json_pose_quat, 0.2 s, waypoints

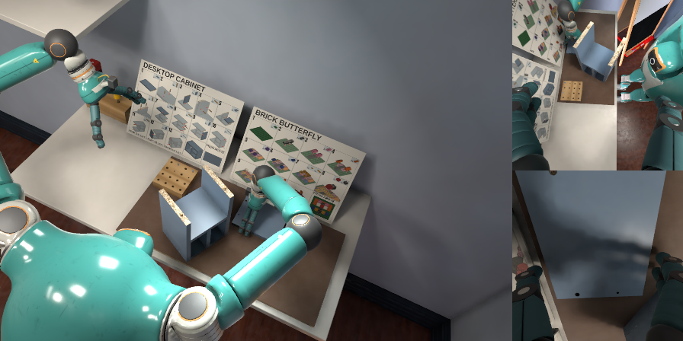R 538 -203 28, 0 0 -100, -100 1 0, 126, tips 0 -88 138, 12 86 139, -12 85 140. L 388 177 442, 1 -57 -82, -100 0 -1, 126, tips 0 89 137, 12 -88 138, -12 -88 138. Base. Camera -187 -340 1284, 58 13 -80, 39 -91 13
{"right": {"position": [0.538, -0.203, 0.028], "rotation": [0.000, -0.702, 0.712, -0.001], "gripper": 0.126, "thumb": [0.000, -0.088, 0.138], "index": [0.012, 0.086, 0.139], "middle": [-0.012, 0.085, 0.140]}, "left": {"position": [0.388, 0.177, 0.442], "rotation": [0.209, 0.675, -0.674, 0.213], "gripper": 0.126, "thumb": [0.000, 0.089, 0.137], "index": [0.012, -0.088, 0.138], "middle": [-0.012, -0.088, 0.138]}, "base": [0.000, 0.000, 0.000]}

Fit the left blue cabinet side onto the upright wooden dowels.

{"right": {"position": [0.538, -0.203, 0.024], "thumb": [0.000, -0.087, 0.138], "middle": [-0.012, 0.086, 0.139]}, "left": {"position": [0.389, 0.177, 0.441], "rotation": [0.210, 0.676, -0.674, 0.213], "index": [0.012, -0.088, 0.137], "middle": [-0.012, -0.088, 0.137]}}
